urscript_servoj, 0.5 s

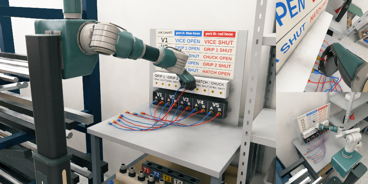R joints 70 26 -74 64 40 -97 132, 689 -209 187, 25 13 -96, -4 -99 -14, 1, tips 17 35 106, 19 56 108, 7 45 63, -10 43 56, -22 42 50. Torso joints 866. Base. Camera -648 -842 562, 78 58 -26, 59 -80 0
servoj([1.2153, 0.4565, -1.2832, 1.1226, 0.6904, -1.6893, 2.3073])
rq_move(254)
set_thumb([0.017, 0.035, 0.106])
set_index([0.019, 0.056, 0.108])
set_middle([0.007, 0.045, 0.063])
set_ring([-0.010, 0.043, 0.056])
set_little([-0.022, 0.042, 0.050])
set_torso([0.866])
set_base([0.000, 0.000, 0.0000])

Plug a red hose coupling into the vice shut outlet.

servoj([1.2183, 0.4472, -1.2833, 1.1041, 0.6882, -1.6824, 2.3013])
rq_move(255)
set_thumb([0.020, 0.048, 0.099])
set_index([0.022, 0.044, 0.100])
set_little([-0.022, 0.042, 0.051])
set_base([0.000, 0.000, -0.0004])
